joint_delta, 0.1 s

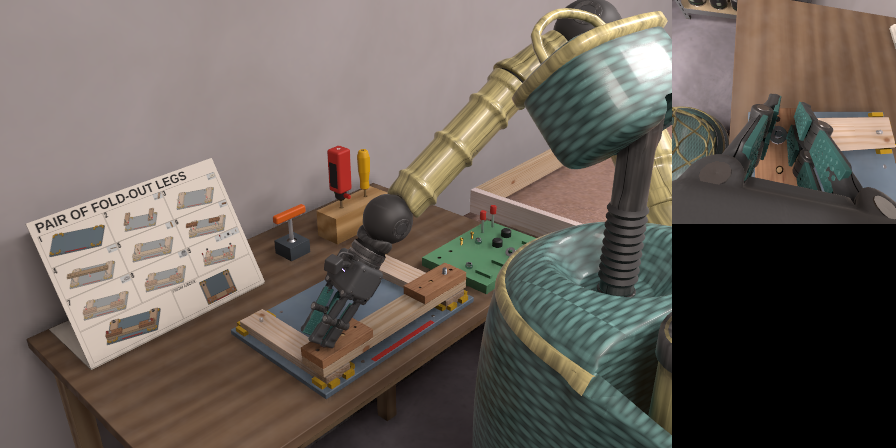R joints 130 22 54 129 107 17 6, 520 153 105, 4 61 -79, 100 -7 0, 20. Torso joints 504. Camera -418 644 862, 77 -44 -46, -52 -85 -5

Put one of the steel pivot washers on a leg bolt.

R503498497501497498503493
